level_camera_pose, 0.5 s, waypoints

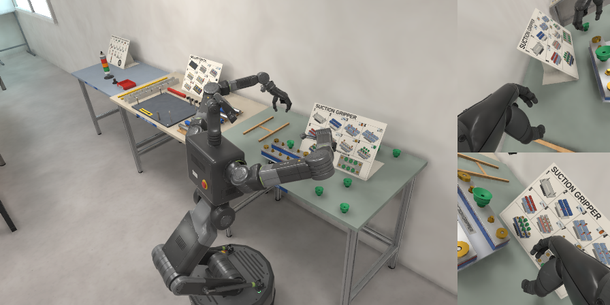R 371 1100 1529, 0 100 1, 41 -1 91, 54, tips 15 12 124, 23 81 125, 6 81 125, -10 40 66, -21 39 59. L 208 1024 1946, 1 100 -1, -97 1 24, 47, tips 15 -16 124, 24 -77 125, 6 -77 125, -10 -41 66, -22 -40 59. Base. Camera 2066, -6 55 83, 99 11 0
R593775632500600501541499591054t500500500i500500500m500500500r500500500l500500500 L552756736501600499403501524047t500500500i500500500m500500500r500500500l500500500 B500500500

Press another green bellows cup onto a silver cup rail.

R618789606500600500547500588054i500501500 L552756736500600499403501524047t501500500
